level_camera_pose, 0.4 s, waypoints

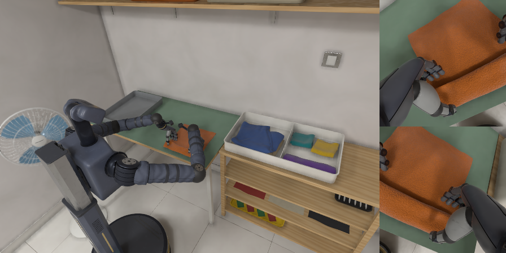R -77 1076 1184, -31 94 -12, 51 27 81, 71, tips 15 4 124, 21 89 125, 4 89 125, -13 90 121, -28 92 108. L -223 1076 1276, 2 95 -33, -51 -27 -82, 71, tips 15 -4 124, 21 -89 125, 4 -90 125, -13 -90 122, -27 -91 109. Base. Camera 1880, -6 60 80, 100 9 0
R481769546469594488551527581071t500500500i500500500m500500500r500500500l500500500 L444769569502595467449473418071t500500500i500500500m500500500r500500500l500500500 B500500500

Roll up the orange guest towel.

R479770545475597496553518583070 L444770567507597476448483417071l500499500
